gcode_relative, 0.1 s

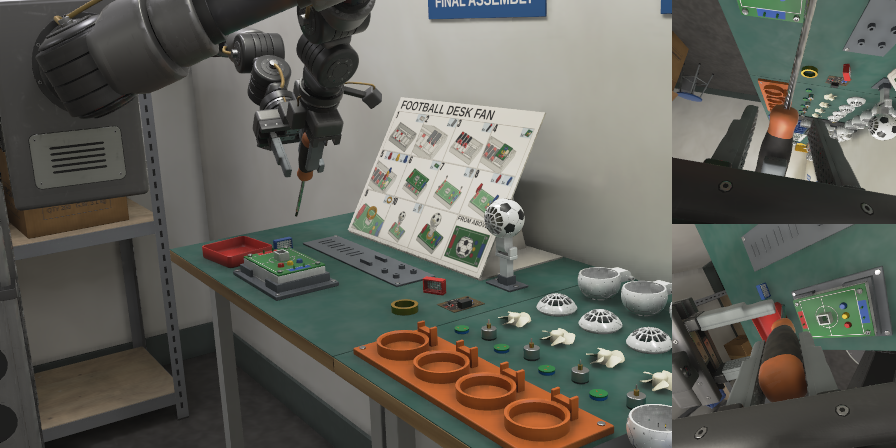R 422 -20 224, 1 59 -81, 0 -81 -59, 29. L 423 16 199, 0 -77 -64, 100 0 1, 48. Base. Camera -32 -1339 469, 34 91 -25, 93 -37 -6

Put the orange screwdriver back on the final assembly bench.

T1 G91 G1 X0.0 Y0.0 Z0.0 A0.0 B0.0 C0.0 S21.1
T2 G91 G1 X0.2 Y-2.5 Z-2.1
